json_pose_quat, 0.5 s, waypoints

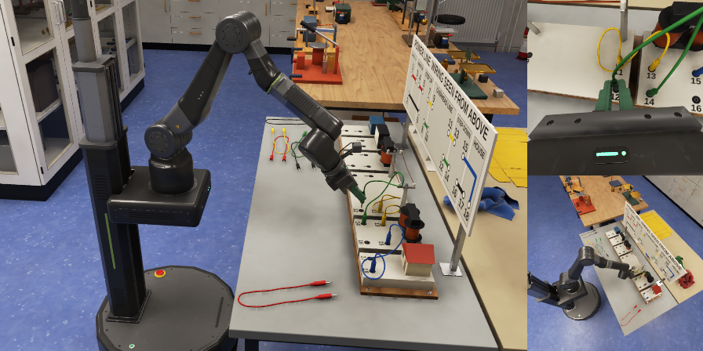R 667 -163 96, 65 14 -75, 21 -98 0, 10. Base. Camera 460 -1435 854, -6 87 -49, 100 7 2
{"arm": {"position": [0.667, -0.163, 0.096], "rotation": [0.038, -0.930, -0.099, -0.352], "gripper": 0.010}, "base": [0.000, 0.000, 0.000]}

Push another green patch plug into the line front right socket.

{"arm": {"position": [0.667, -0.163, 0.082], "gripper": 0.000}}
